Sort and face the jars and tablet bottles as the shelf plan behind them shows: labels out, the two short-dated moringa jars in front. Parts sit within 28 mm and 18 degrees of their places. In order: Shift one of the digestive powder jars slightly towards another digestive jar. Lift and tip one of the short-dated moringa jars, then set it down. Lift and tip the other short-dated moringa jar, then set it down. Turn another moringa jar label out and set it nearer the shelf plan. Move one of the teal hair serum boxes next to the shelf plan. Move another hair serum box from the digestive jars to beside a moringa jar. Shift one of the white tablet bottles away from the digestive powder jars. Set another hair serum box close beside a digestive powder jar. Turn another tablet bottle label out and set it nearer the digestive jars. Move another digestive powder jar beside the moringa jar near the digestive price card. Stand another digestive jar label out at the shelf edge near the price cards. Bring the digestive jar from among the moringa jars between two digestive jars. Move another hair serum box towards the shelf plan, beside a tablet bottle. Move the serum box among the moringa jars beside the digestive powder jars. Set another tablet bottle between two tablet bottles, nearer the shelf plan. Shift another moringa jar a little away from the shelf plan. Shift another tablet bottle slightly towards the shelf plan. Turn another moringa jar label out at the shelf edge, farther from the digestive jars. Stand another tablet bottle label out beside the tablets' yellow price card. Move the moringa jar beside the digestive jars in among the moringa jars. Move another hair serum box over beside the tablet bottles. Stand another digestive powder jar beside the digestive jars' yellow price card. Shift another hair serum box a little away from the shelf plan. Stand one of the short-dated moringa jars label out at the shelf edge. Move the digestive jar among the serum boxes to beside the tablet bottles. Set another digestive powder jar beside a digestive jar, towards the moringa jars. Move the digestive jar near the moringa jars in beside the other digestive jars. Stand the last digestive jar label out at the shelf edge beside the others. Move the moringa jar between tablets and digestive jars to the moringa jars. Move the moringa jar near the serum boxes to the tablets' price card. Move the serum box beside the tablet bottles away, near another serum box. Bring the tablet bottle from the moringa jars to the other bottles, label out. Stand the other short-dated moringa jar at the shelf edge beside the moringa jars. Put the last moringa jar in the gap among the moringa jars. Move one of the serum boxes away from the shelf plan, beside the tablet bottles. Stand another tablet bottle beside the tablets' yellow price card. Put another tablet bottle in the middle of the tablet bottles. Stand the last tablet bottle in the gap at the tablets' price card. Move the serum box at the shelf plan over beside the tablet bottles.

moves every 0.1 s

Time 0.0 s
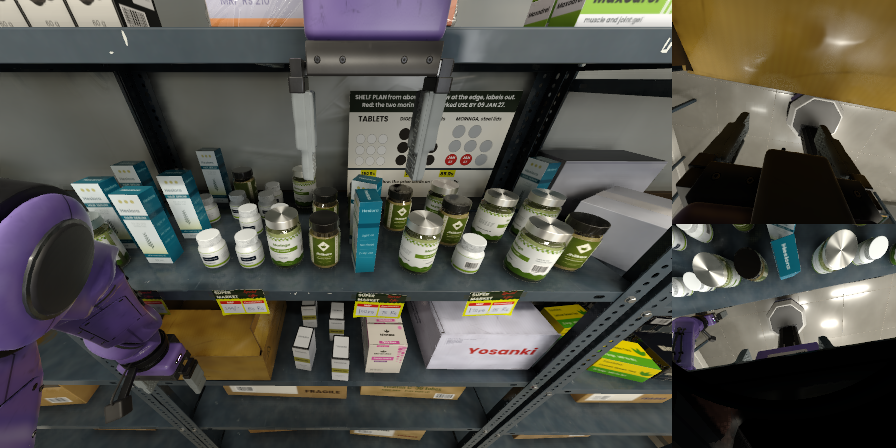C533 R506520305500600500600500500094e554510252 L413641304500600500600500500094e450519271 E500533

hold
R500500497 L500500498
R500501493 L500501494
R500501488e510498494 L500502490
R501501484e515498495 L500502487
R502503487500499501500e520499500 L502502486498500500500
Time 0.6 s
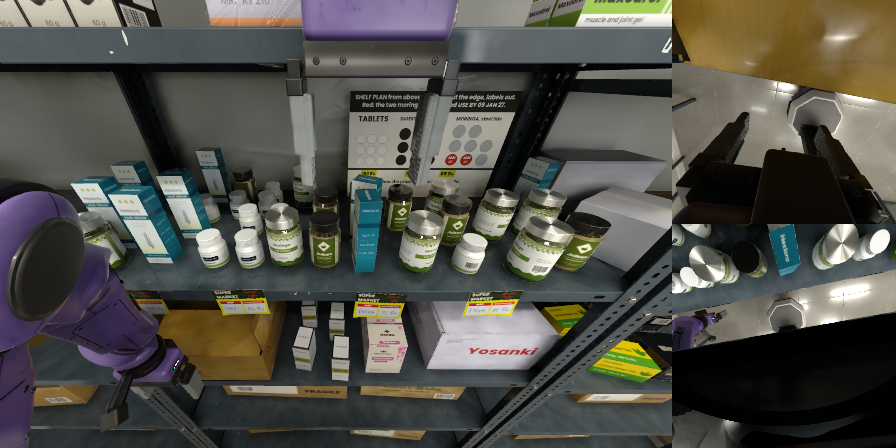C533 R506521301500600500600500500094e557509251 L413642301500600500600500500094e449518270 E500533

R504506493501496503500e525501504 L503502486496500501500
R512512499502493505500e541504510 L508503482491500501500
R523519501504490508500e561511515 L514505473485501500500e517507505
R540525499506488508500e579521518 L522506463479502499500e510506506
R557527495509488506500e587531511 L528506456476503498500e500504505
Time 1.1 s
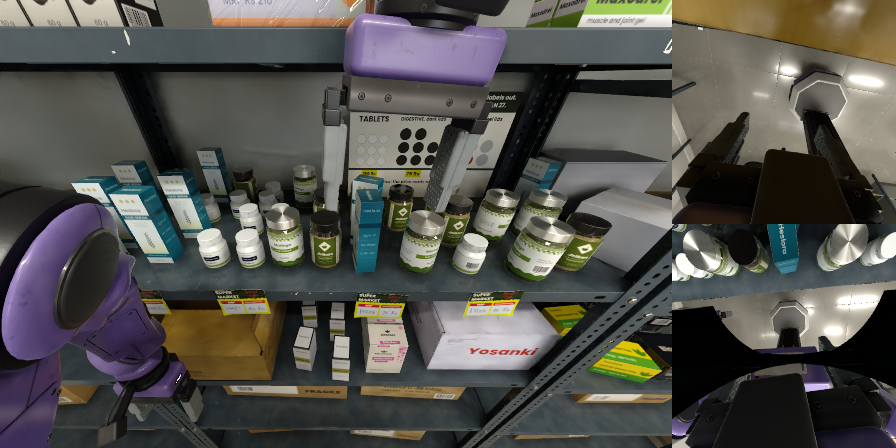C533 R513527299492600504599508512094e579512255 L417644291500599483600500499094e455520271 E500533

R568528493510488503500e585539503 L532504454475505498500e496502504
R572528493511489502500e579546498 L534501455475506498500e497501503
R571528493511489501500e571552491 L536495461478507499500e500499499
R571528494511489501500e564556484 L538490468481508500500e501496493
R571528494511489501500e556559478 L539483474484510502500e502492487
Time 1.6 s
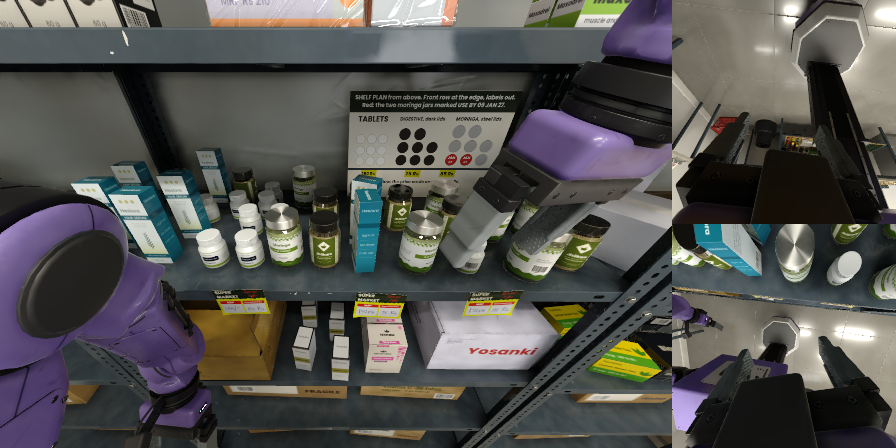C533 R544540297485597519595509531094e614534254 L433643272498587450599496490094e454520271 E500533

R571529494511489501500e549564473 L538477477486511505500e503491482
R571528493512490502500e542569470 L537472481487513509500e503490481
R571529493512489502500 L536469484487514513500e502493484
R569528494512490502500 L536465489488517517500e502495489
R566527495511490501500 L537461495490518519500e502498495
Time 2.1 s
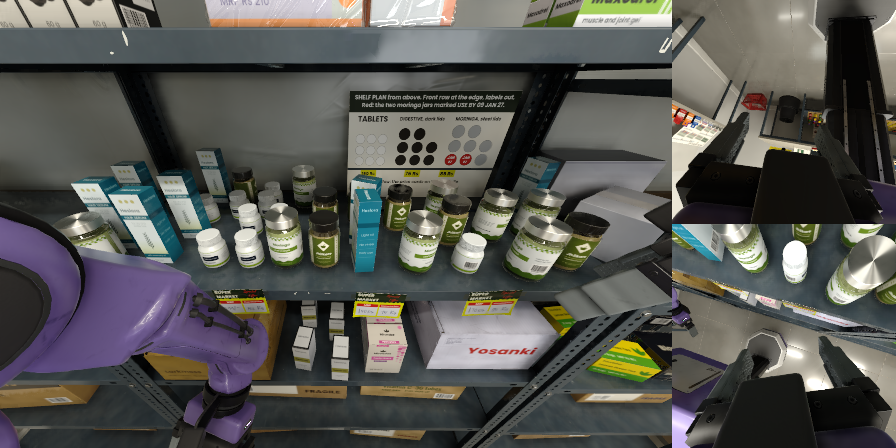C533 R576552294476591535588505547094e632565241 L449631264473572436595508470094e456516263 E500533

R558523496510492501500 L535456502493520518500e497498499
R549519496508493501500e502544474 L531452508495520514500e489498502
R535514497506494501500e499530480 L523450513497519507500e475496504
R523509498503496500500 L514450517498518500500e461496505
R512504499502498499500 L504451524501518490500e438496505
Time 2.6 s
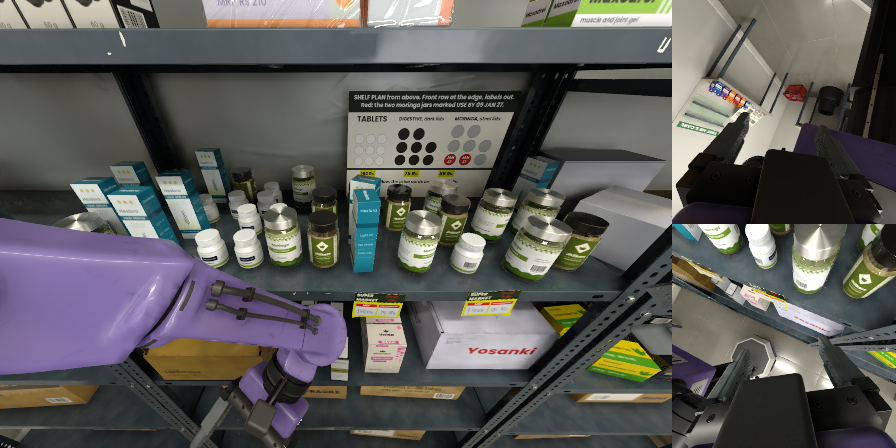C533 R596561292469585543582501557094e633585230 L461610268442561445578522442094e448514263 E500533

L495452530504518480500e416501502
L486457536509517472500e395513500
R499500500500500500500 L479465538514515467500e384532498
L471472538519511465500e382551491
L465475537521508465500e389567481
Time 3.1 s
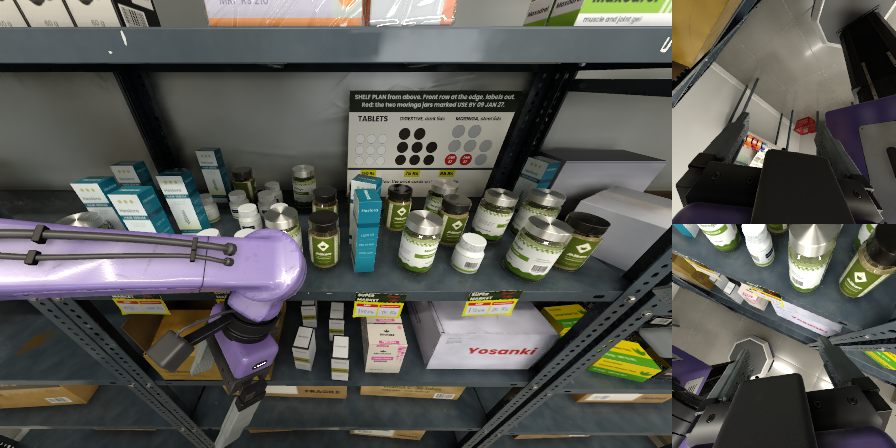C533 R598561292470585544582500557094e634586229 L456592283462588471566504425094e404523262 E500533

L460476534522504468500e405576471
L456476529522500470500e424582465
L454475522521497474500e442580461
L451473516521495477500e458578461
L447470509520493479500e471574461
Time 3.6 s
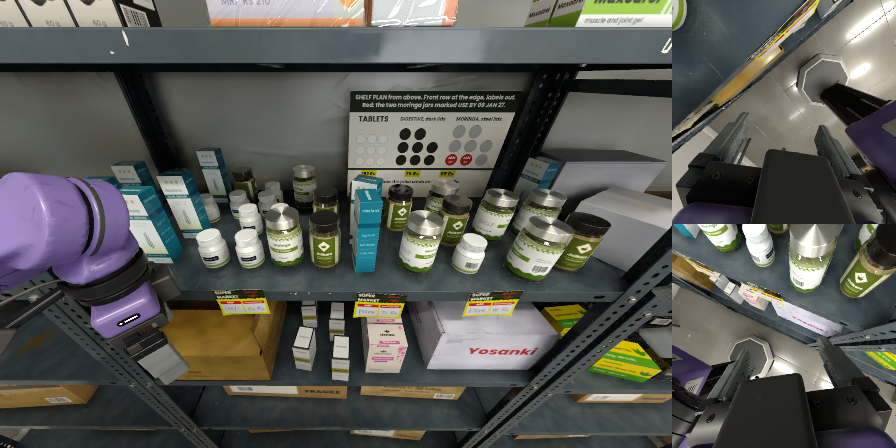C533 R598561292470585543582500557094e634586229 L436580295505600505567500426094e371558247 E500533

L441466503520490480500
L440466498518489483500
L443469494516489486500e496543470
L452474492513491489500e499530475
L461479492510492491500e501521481
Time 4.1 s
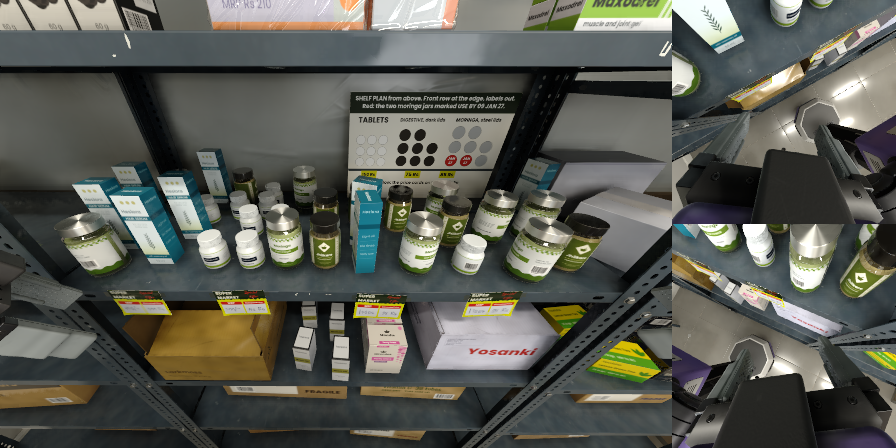C533 R598562292470585543582500557094e634586229 L413568295526591533577501437094e366582232 E500533

L472484493507494494500
L480488495505496496500
L488493497
hold
L499499499
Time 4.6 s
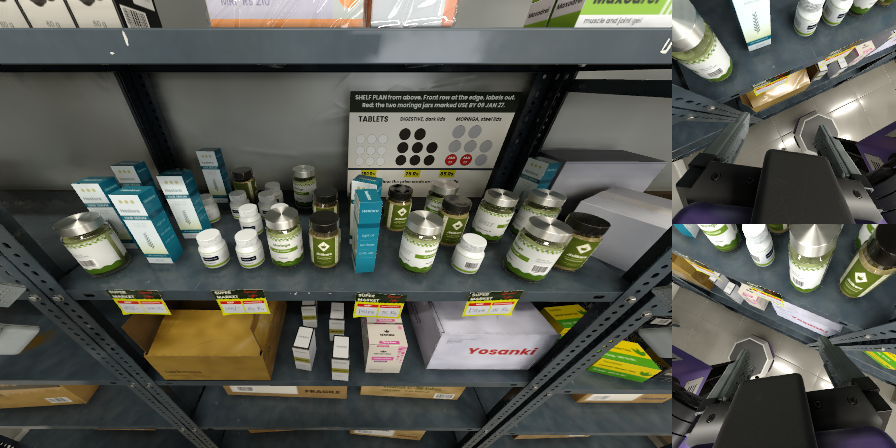C533 R598561292470585543582500557094e634586229 L402561292530585543582500443094e366586228 E500533

L500500500500500500500
hold
L500500500
R499497500 L500497500
R500491500e500490500 L500491500e500491500
R500484500e500483500 L500484500e500485500
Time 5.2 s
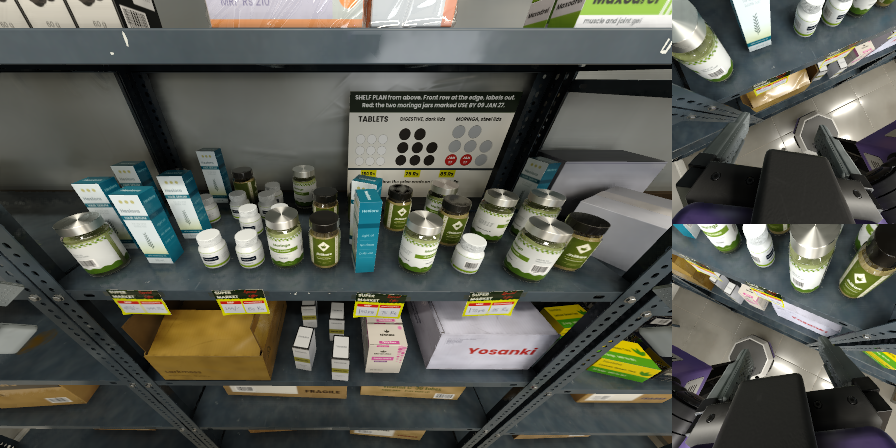C533 R598561292470585544582500557094e634586229 L402561292530585544582500443094e366585229 E500533

R500482500e500481499 L500482500e500482499
R500488500e500487500 L500488499e501487500
hold
hold
R500500500
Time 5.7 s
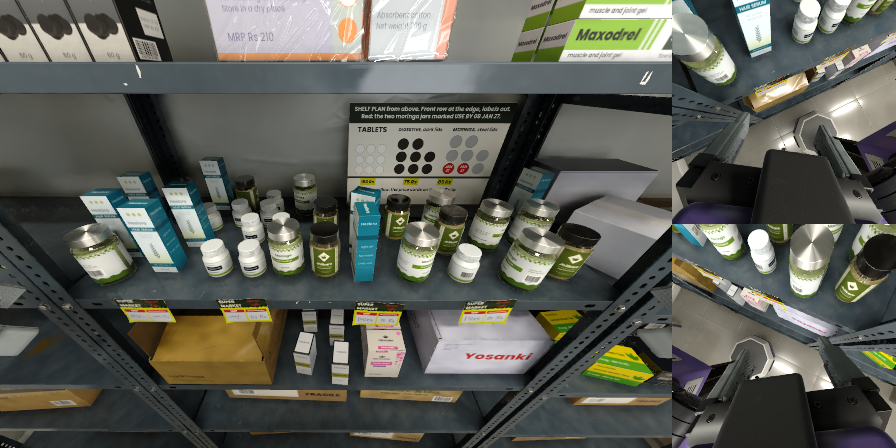C533 R598562292470585543582500557094e634586229 L402562292530585543582500443094e366586228 E500533

hold
hold
hold
E500507
E499520
E499530
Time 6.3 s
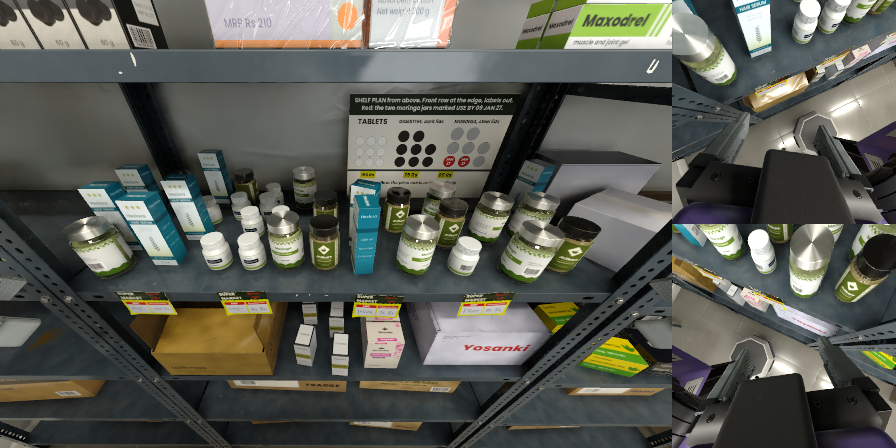C535 R598561293470585543582500557094e634586229 L402561292530585543582500443094e366586228 E500535

E499527
hold
hold
hold
hold
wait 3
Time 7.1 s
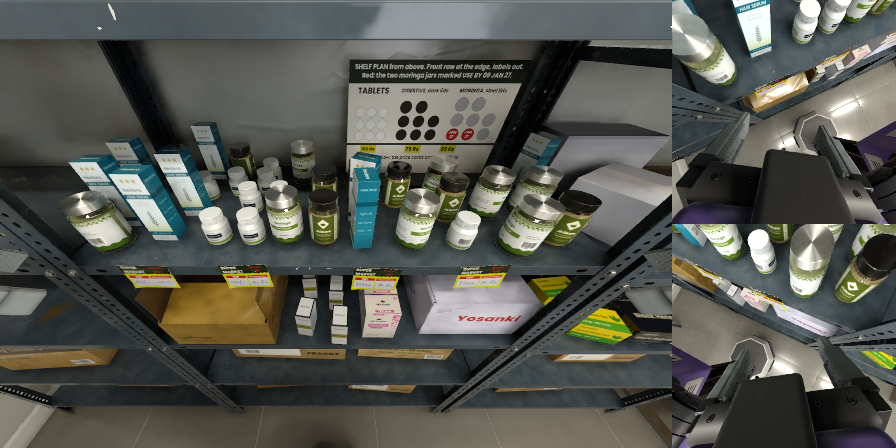C540 R597559294470585543582500558094e634584230 L402559293530585544582500443094e366584229 E500540

B507500500
B518500499
B526500498
B524500498
hold
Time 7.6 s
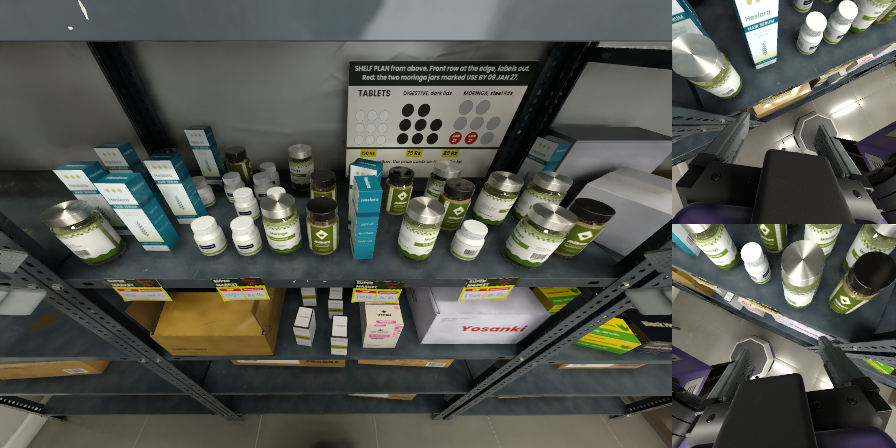C540 R597559294470585543582500558094e634584230 L402559293530585543582500443094e366584228 E500540

hold
hold
hold
hold
hold
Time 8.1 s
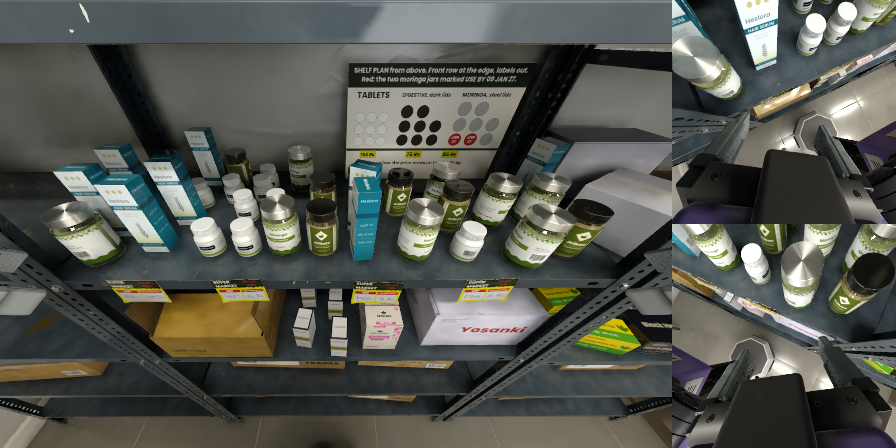C540 R597559294470585544582499558094e634584232 L402559293530585544582500443094e366584231 E500540

hold
hold
hold
hold
hold
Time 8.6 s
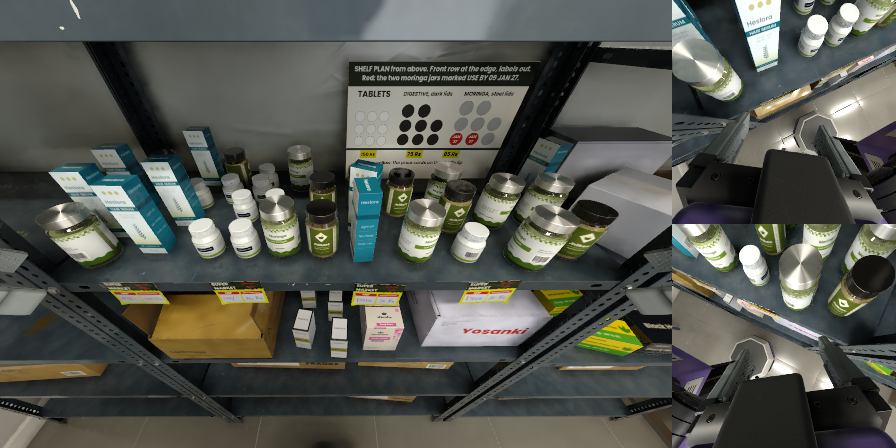C540 R597559294470585544582500558094e634584231 L402559293530585544582500443094e366584230 E500540

hold
L505500505500501499500
L512498507500502498500
L524497514500505497500
L536497522500507495500
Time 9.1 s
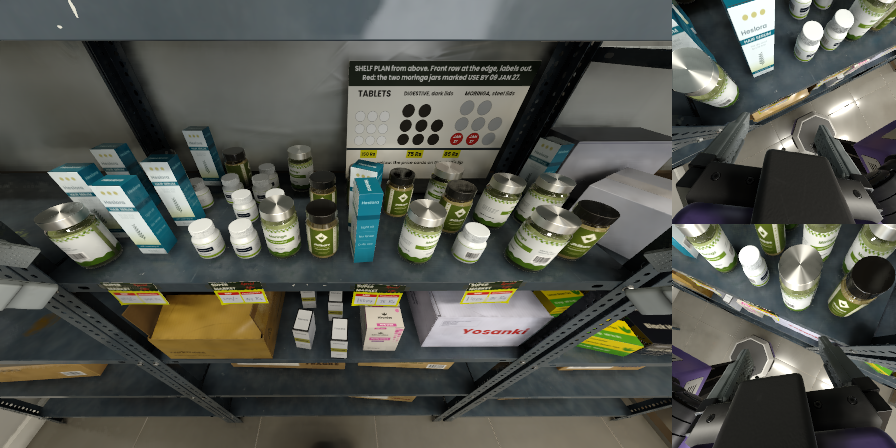C540 R597559294470585543582500558094e634584231 L406559295533584543581498441094e366582231 E500540

L550497533500510493500
L560496540501512491500
L566496544501513490500
L567496544502513490500
L566496543502513490500
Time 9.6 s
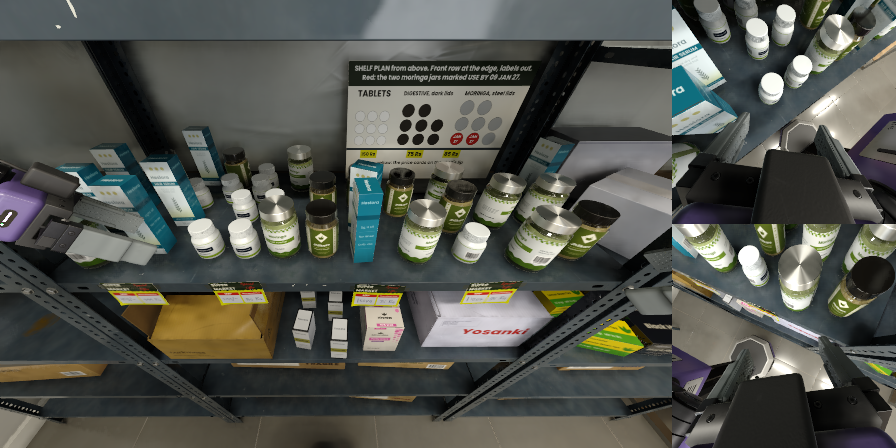C540 R597559294470585543582500558094e634584230 L431557312550579535568489428094e367568241 E500540

L563496543502512489488
L561494543501512490500e517468540
L558492543501512491500
L554490539501511492500
L548491535501510494500
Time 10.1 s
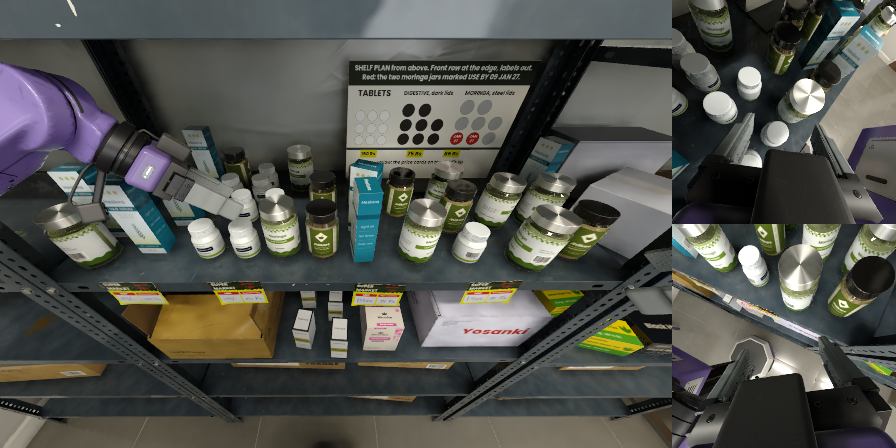C540 R597559294470585543582500558094e634583230 L456555329564572526553482417082e375552259 E500540

L544493532501509496500
L542495531502508497500
L540498530502508499500
L535501527502507501500e531490533
L526504521502506503500e525494526
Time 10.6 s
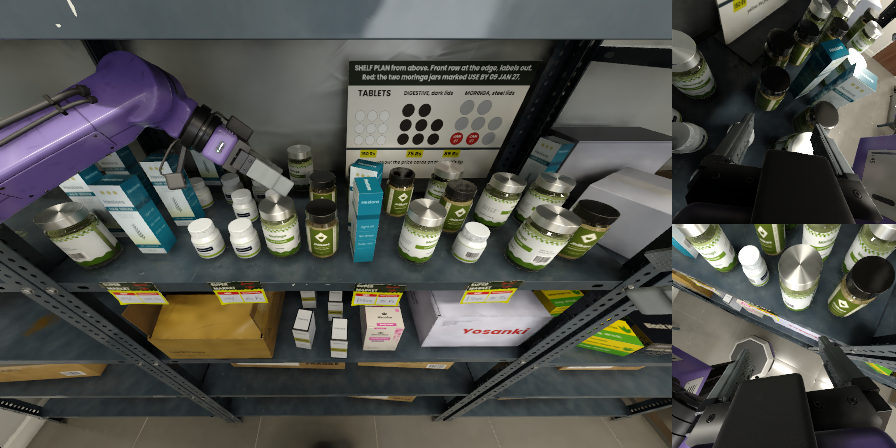C540 R597559294470585543582500558094e634583230 L476553345570570516539482410082e388544275 E500540

L517505513502504503500e517497517
L508503506501502502500
hold
hold
hold
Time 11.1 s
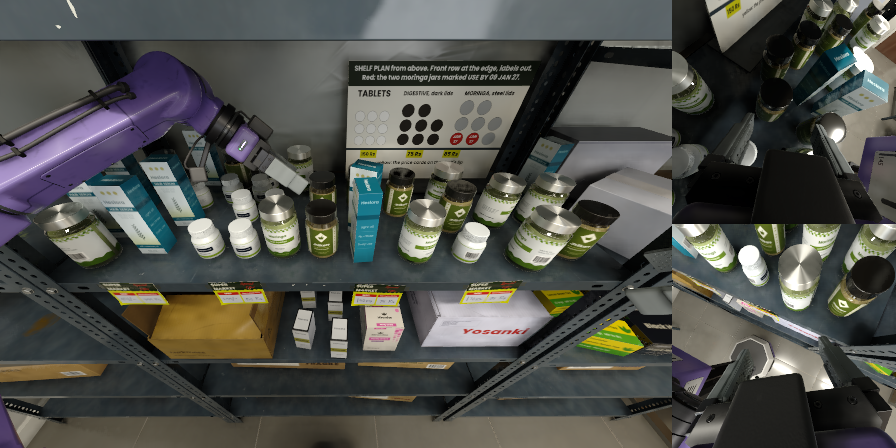C540 R597559294470585543582500558094e634584230 L481554349568571515536484408082e393543279 E500540

hold
L503502503501501502500
L506505506501502503500
L512512510502504506500
L517518514503507509500
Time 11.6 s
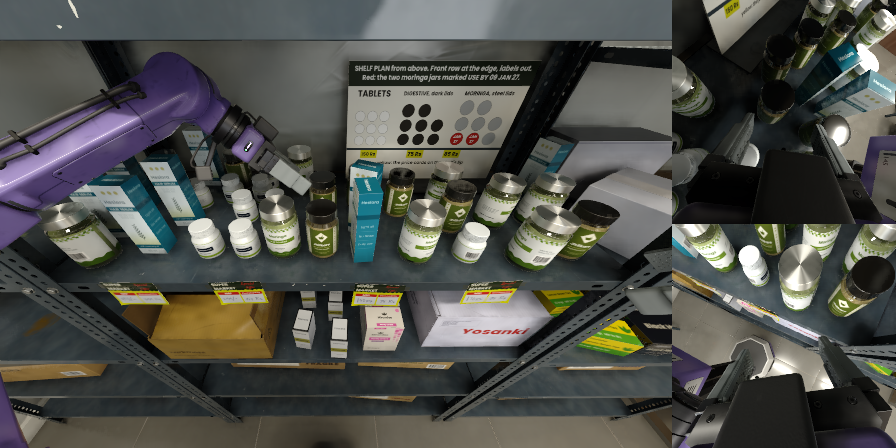C540 R597559294470585543582500558094e634584230 L482555350567573514535486407082e396543281 E500540

L523525516504509513500
L526528517504511514500
L526526514504510513500
L522521510504508511500
L516514505503506508500
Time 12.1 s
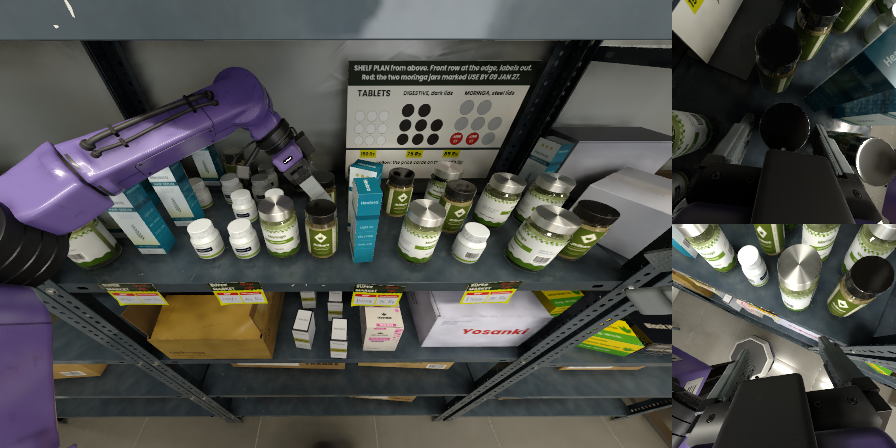C540 R597559294470585543582500558094e634584230 L492566356554584510523496403082e410541290 E500540

L510509502502504505500
L505504501
hold
hold
hold
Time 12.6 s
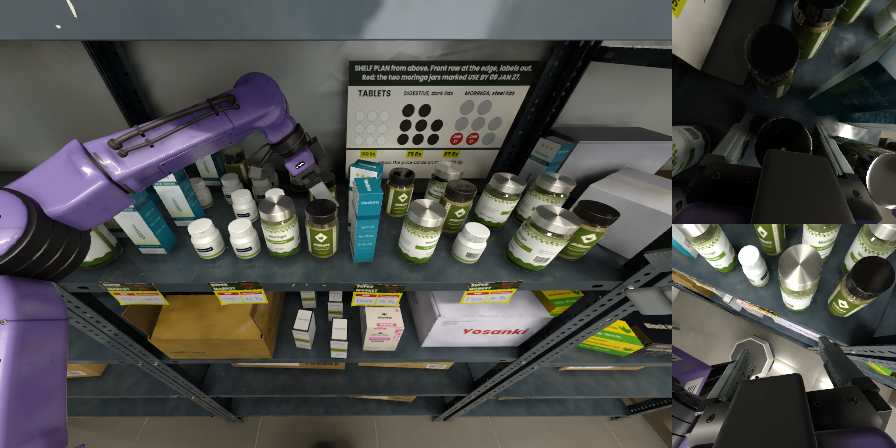C540 R597559294470585543582500558094e634584230 L496569358549587509518500402082e414541292 E500540

L499500500500500500472
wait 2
L500500500
hold
L500500500500500500492
L500497500
L500492500
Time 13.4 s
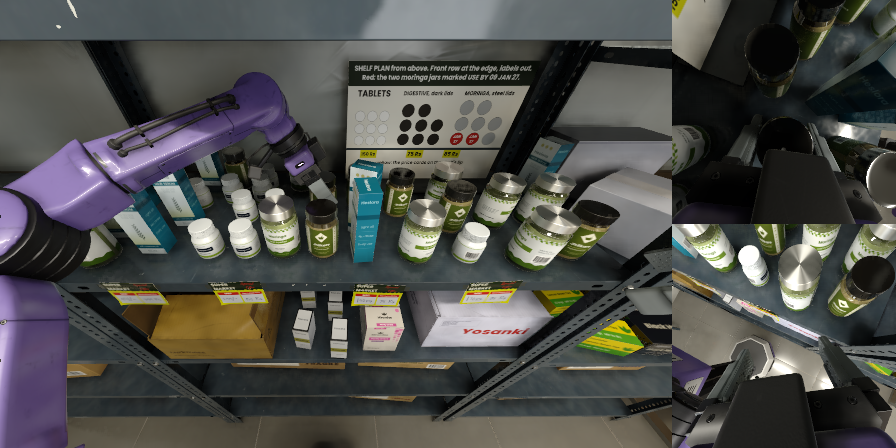C540 R597559294470585543582500558094e634584230 L496569358549587509518500402059e414541292 E500540

L500487500
L500485499e503498500
L500488499
hold
hold
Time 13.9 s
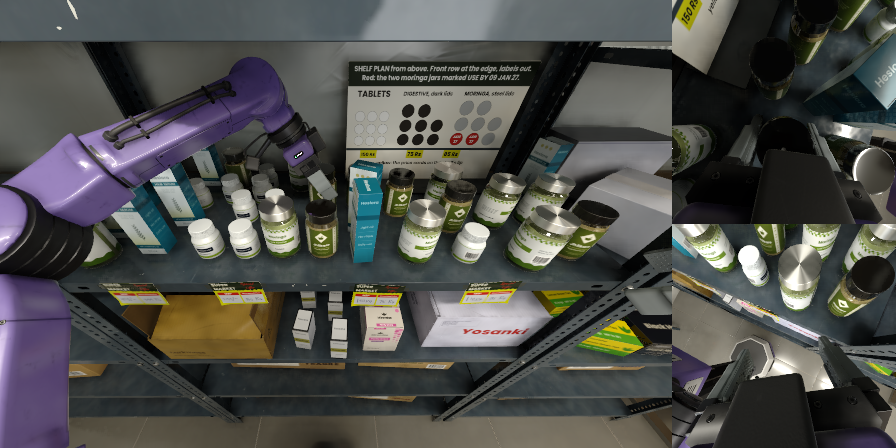C540 R597559294470585543582500558094e634584230 L496564358549587509518500402059e416540292 E500540

hold
R497498504501501500500 L507501501
R493495509501503499500 L514503502500501500500
R485491520503507499500 L513510502
R477488531504510498500 L507516502
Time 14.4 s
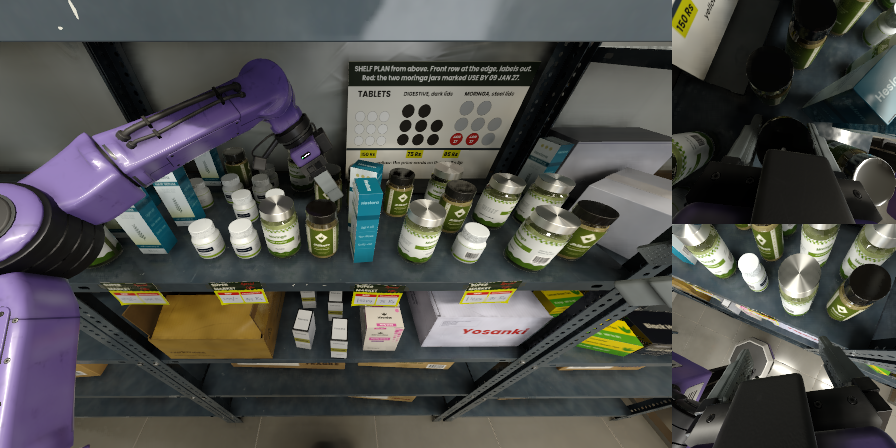C540 R595558297472584546584499555094e634581232 L499566358549587509517500402059e418540293 E500540

R469485541505513498500 L501514501
R464483545505515498500 L498507500500500499517
R465485545506515499500
R468490542506513499500
R469495542506513500500e491471527
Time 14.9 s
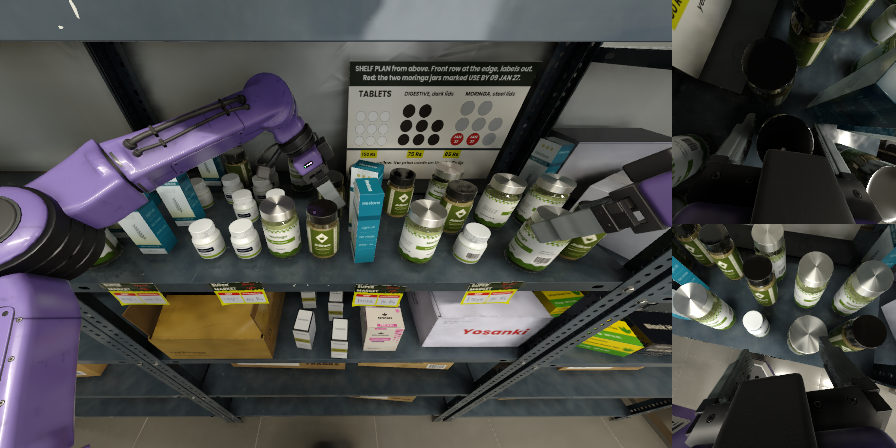C540 R581551316485581556593493535094e633565243 L500569358550586509517500402076e418541293 E500540

R468500544505513501491
R469506543505514502500
R471512540504514503500
R473518539501515503500
R475521541499516504500
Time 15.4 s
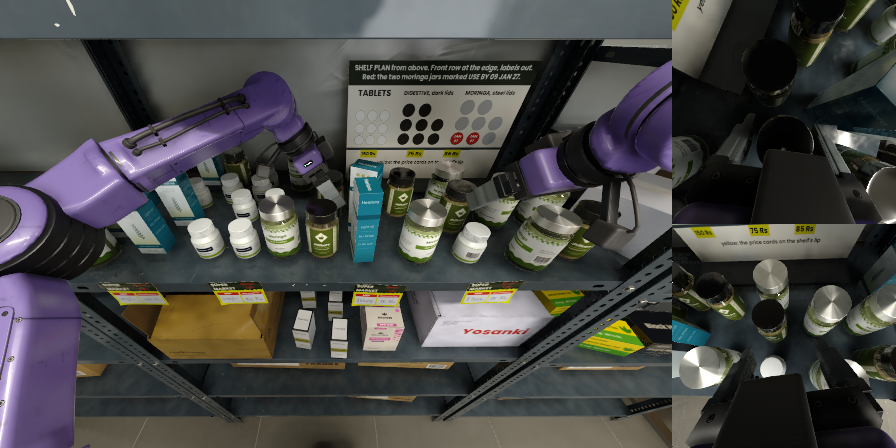C540 R568554334496578562599493514085e627553255 L500569358550586509517500402076e418541293 E500540

R481520541497516504500
R488515538496514504500
R495509529496510503500e485491522
R499505518497507502500
R500503508
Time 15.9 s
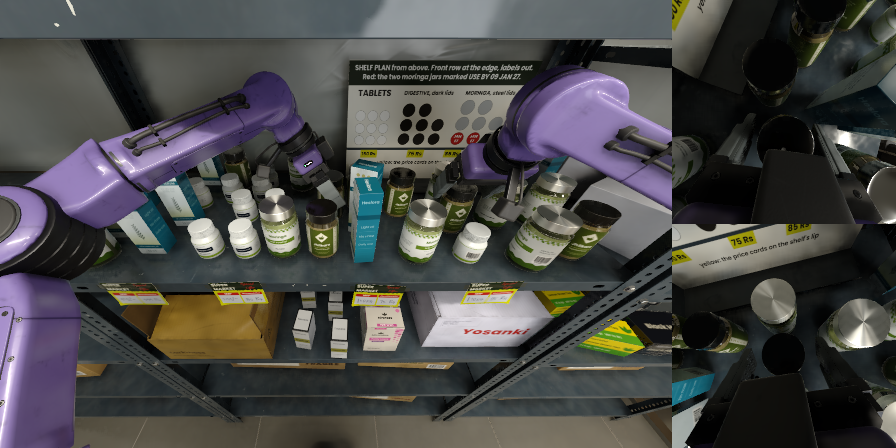C540 R562561349504582557600498495085e619546266 L500569358550586508517500402076e418541293 E500540

hold
hold
hold
hold
R500501505500502500500 L495498500500499499500
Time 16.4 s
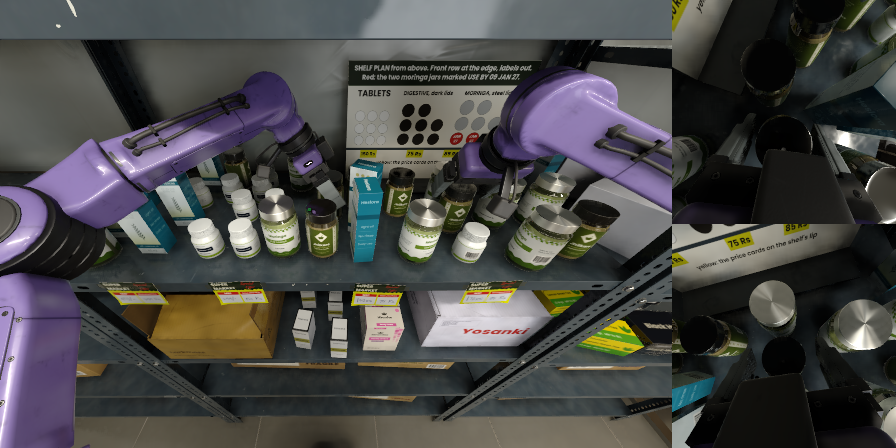C540 R562561350505582557600499494085e618546267 L500569358550586509517500402076e417541293 E500540

R500503512499504500500 L490494498500498498500
R500507525497510501500 L481487495499495494500
R499511536495514502500 L473481492497492491500
R500514540495516502500e474492528 L466474486496489486500
R502515537496516502500e476496526 L463469479495487484500
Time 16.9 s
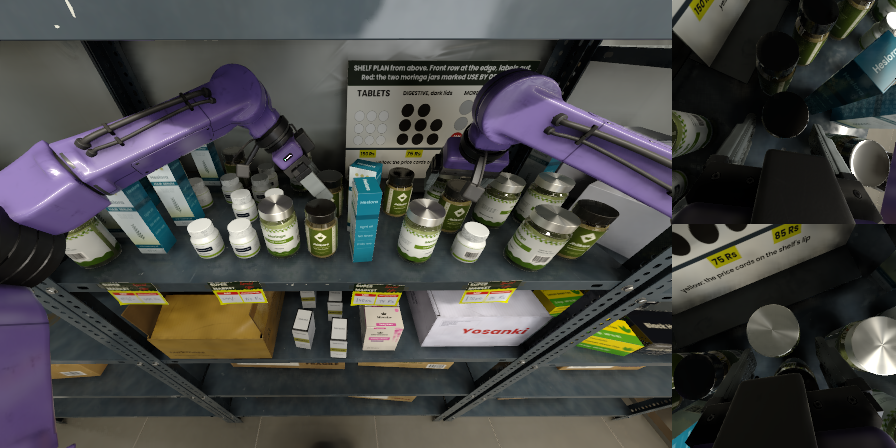C540 R562564361511585551598500479085e611543275 L491563356557581512526495404076e406541288 E500540

R504512527497512501500 L465469475495487484500
R505508516499509500500 L470472474495489486500
R504504507 L473481475497491490500e465511474
R503502502501502500475 L472489476497493493500
L467496475498493496500
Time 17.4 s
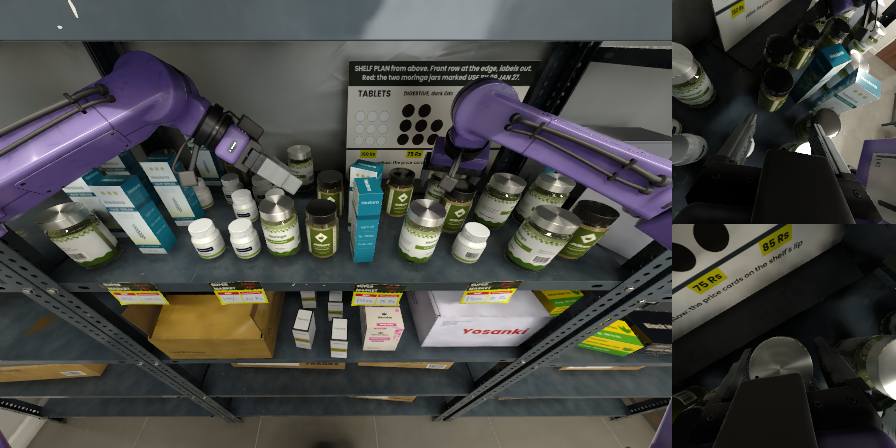C540 R564568369517586547594500467084e606542280 L478553346569570518539484409076e388544275 E500540

L462500473498493499500
L461503472499493501500
L461505471499493502500
R500500500500500500494 L457508468499492504500
R500499500 L451511464499491506500
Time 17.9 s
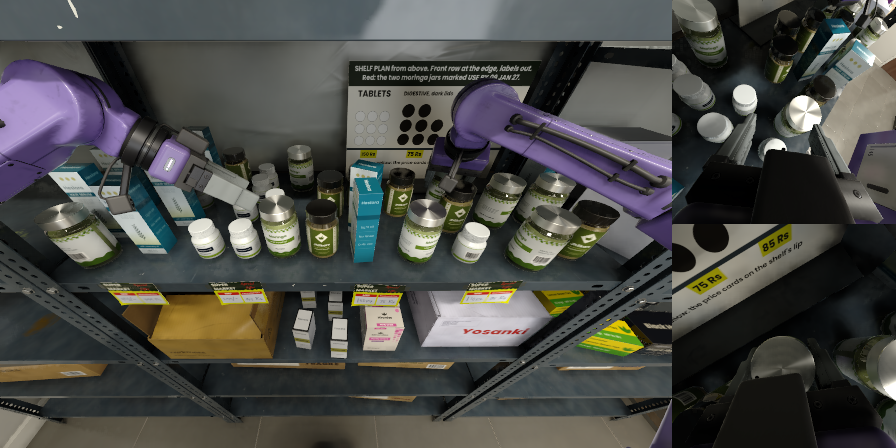C540 R564568369517586547594500467064e606542280 L460554332567569526551482416076e375552259 E500540

R500495500 L447512462499490508500
R500489500 L446511461499489509500
R500486500 L444511461499488510500
R500486500 L441511461499488510500
R499491499 L438512460498488510500
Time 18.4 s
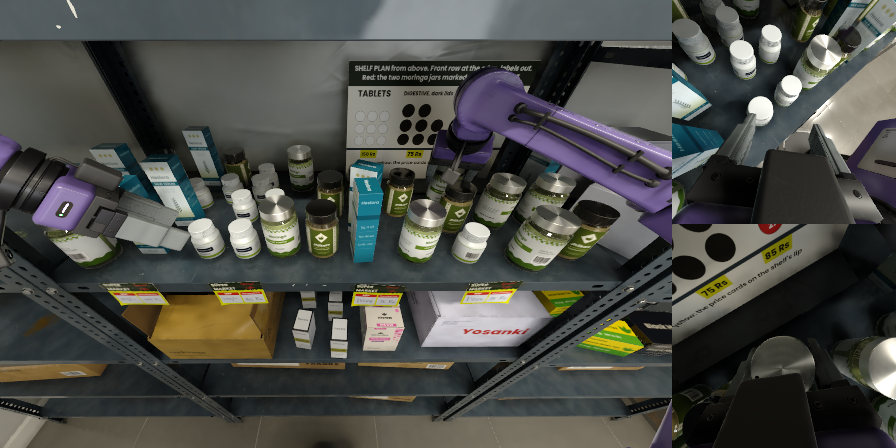C540 R564565369517586547594500467064e604541280 L435558314553577536567489426076e367568241 E500540

L437512459498488510500
R500498500 L439511460498488509500
L444510464499489509500
L453508469499491508500e503522479
L462507475499493507500e503516482
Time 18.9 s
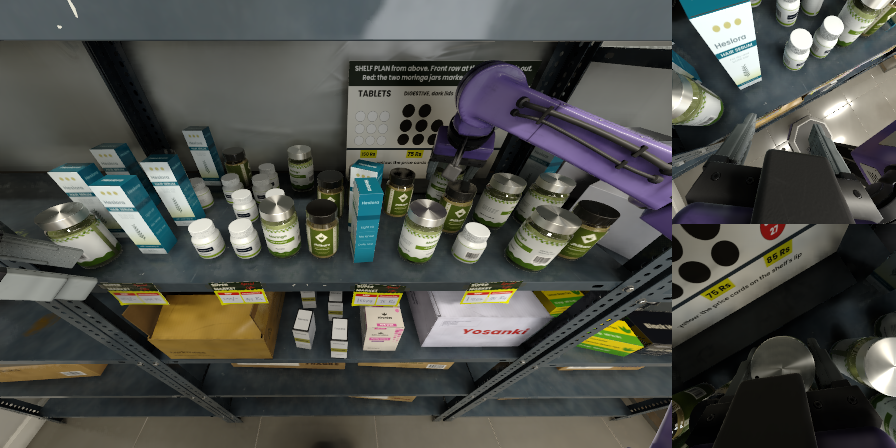C540 R564563369517586547594500466064e604540280 L410563297536583543579497439076e366585230 E500540

L473505482498495505500
L482503488499496503500
L490501494499498502500
hold
hold
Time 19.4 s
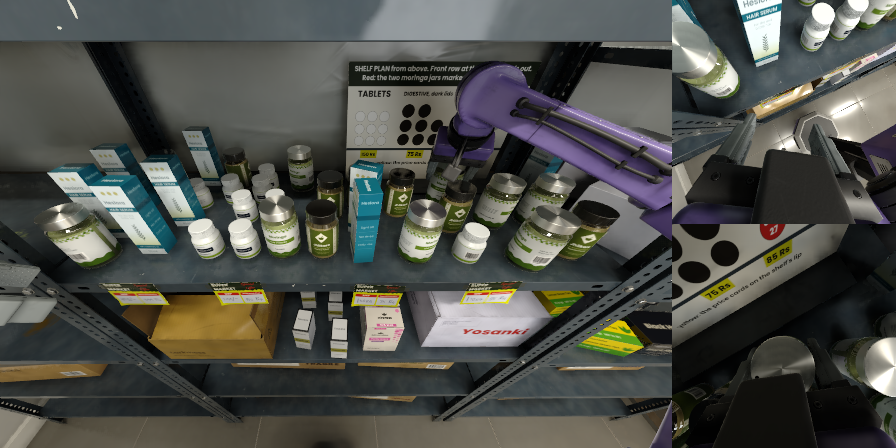C540 R564563369517586547594500466064e604540280 L402565292530585544583500444076e367588225 E500540

hold
R499496500503498502500
R497492500506497503500
R494485501513494506500e517510490
R491477499519491508500e523515486
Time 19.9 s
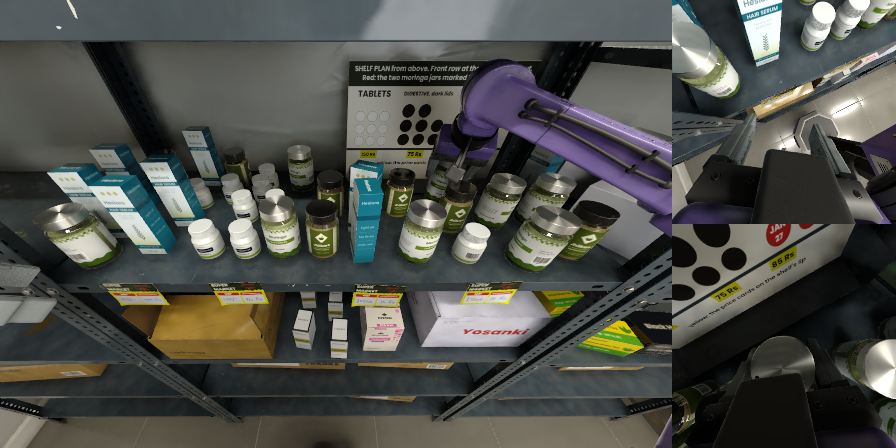C540 R563561369513583554595505470064e607541278 L402565292530585544582500443076e367588225 E500540

R489468495526488511500
R488460489528486512500
R489459481527486512500
R490462475522487511500
R488472471516488510500
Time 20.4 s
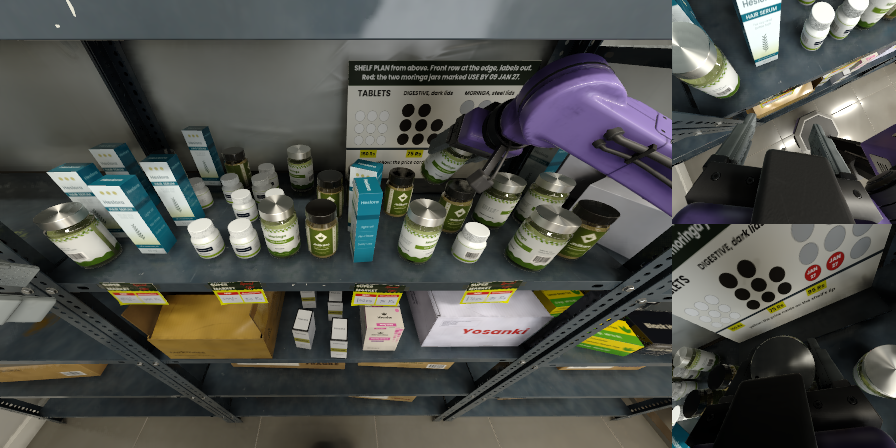C540 R558545364487556582596529496064e620550267 L402564292530585544582500443076e367588226 E500540

R485480468511489508500
R480486461506488507500
R476488453502487506500
R475488448498486505500e509508485
R476488445495485504500
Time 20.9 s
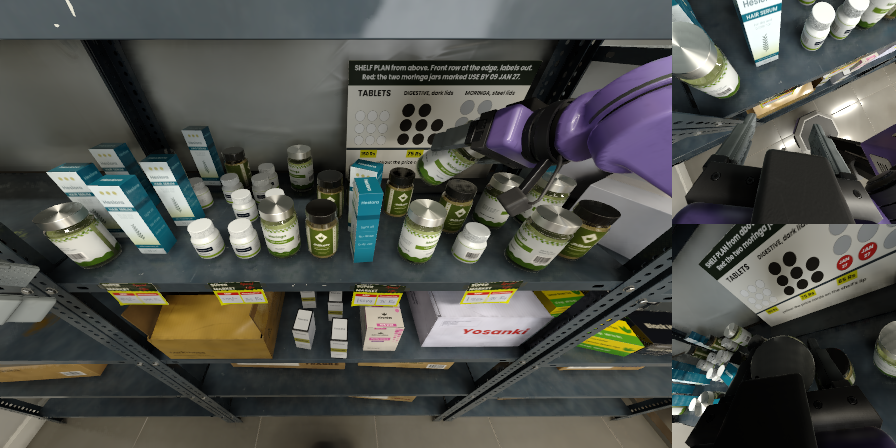C540 R549538345465545582591539517064e627555257 L402564292530585544582500443076e367588226 E500540

R477488443493484504500
R475488439492483504500
R473487432491481504500
R471487426490480503500 L500500500
R470487423490479503500
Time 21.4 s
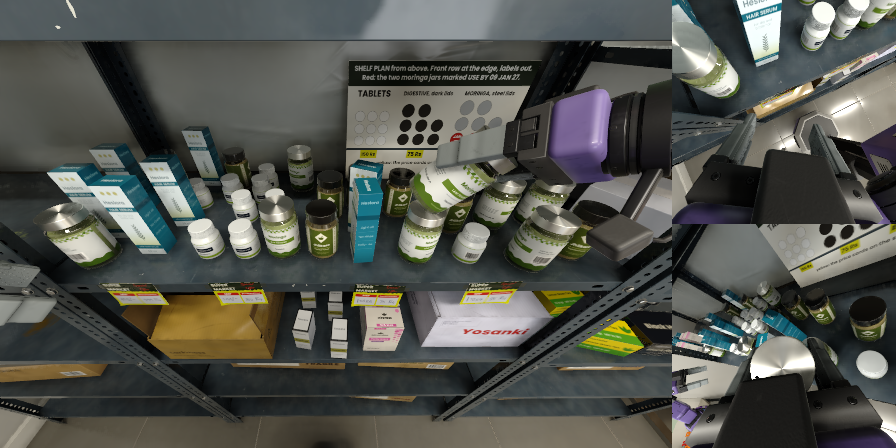C540 R538532317443551564581547535064e629555251 L402565292530585544582500443076e367588225 E500540

R470487423490478504500
R472488428491479504500e499496498
R475489434492481503500
R479491445492484502500
R483492455494487502500
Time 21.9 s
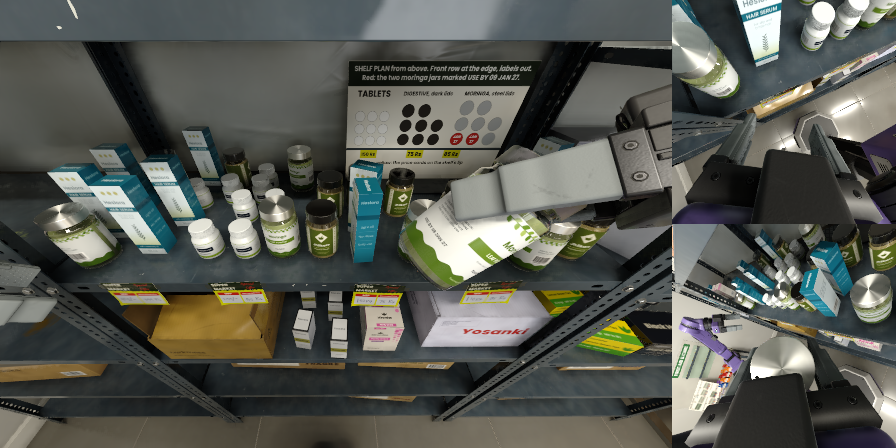C540 R527527288426554540567555550064e628553250 L402565292530585544582500443076e367588226 E500540

R488493468495491502500
R492495478497494501500
hold
R499499496499498500500
hold
